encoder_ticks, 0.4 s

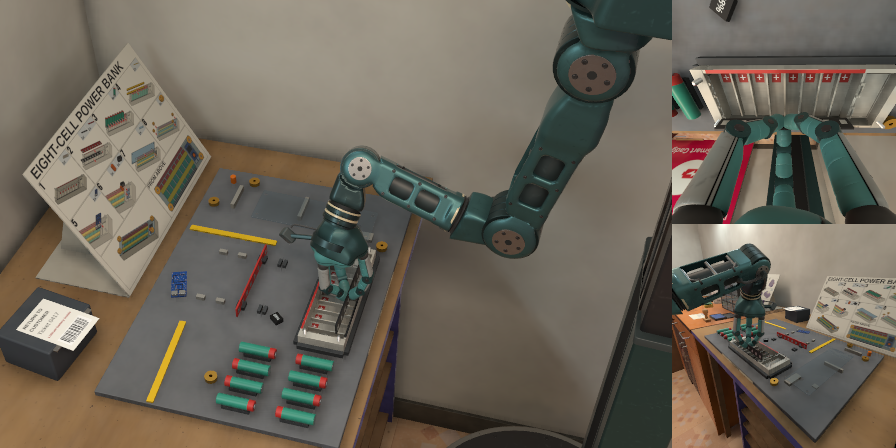R joints 1 6 103 36 -94 127, 412 64 62, -13 2 -99, -46 -89 4, 1, tips 0 -7 152, 6 4 152, -10 6 153. Torso joints 823. Base. Camera 78 1125 1267, 23 -69 -68, -95 -31 0
2054,2115,3220,2459,975,3491,1,0,-7,152,6,4,152,-10,6,153,823,0,0,2048

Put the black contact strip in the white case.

2060,2110,3201,2465,971,3487,0,0,0,148,-4,-2,146,2,-2,146,823,0,0,2048
